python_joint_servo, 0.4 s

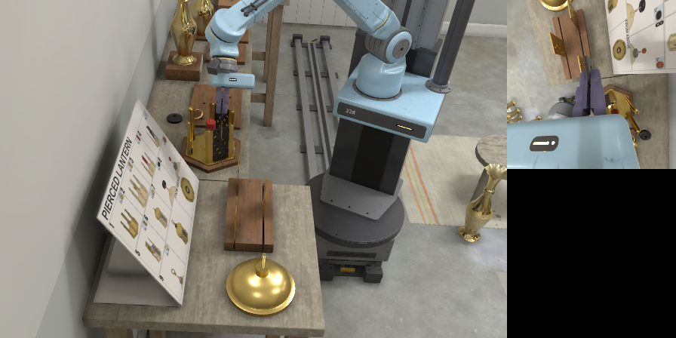R joints 34 43 6 72 -129 -55 -62, 697 -263 261, 56 26 -79, 42 -91 0, 2. Torso joints 495. Base. Camera 1686 245 986, -71 -30 -63, -43 90 6
arm.servo_j([0.595, 0.754, 0.113, 1.263, -2.247, -0.959, -1.082])
arm.gripper.move(0.002)
torso.move(0.495)
base.move(0.000, 0.000, 0.000)

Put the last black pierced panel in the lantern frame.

arm.servo_j([0.779, 0.773, 0.149, 1.248, -2.226, -1.065, -1.177])
arm.gripper.move(0.000)
